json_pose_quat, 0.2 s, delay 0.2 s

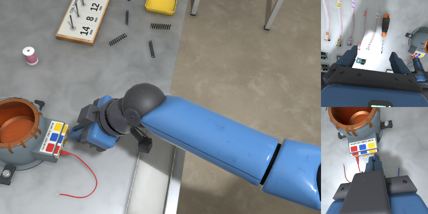R 691 -95 845, 54 28 -79, 46 -89 0, 7. L 578 202 977, 15 -3 -99, 55 -83 11, 94. Camera 422 57 1471, 24 -44 -86, -79 -61 9
{"right": {"position": [0.691, -0.095, 0.845], "rotation": [0.078, -0.920, -0.223, -0.314], "gripper": 0.007}, "left": {"position": [0.578, 0.202, 0.977], "rotation": [0.036, 0.954, 0.289, 0.070], "gripper": 0.094}}

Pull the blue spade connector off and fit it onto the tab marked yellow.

{"right": {"position": [0.703, -0.090, 0.846], "rotation": [0.080, -0.916, -0.220, -0.324], "gripper": 0.000}, "left": {"position": [0.579, 0.202, 0.976], "rotation": [0.036, 0.954, 0.290, 0.070]}}
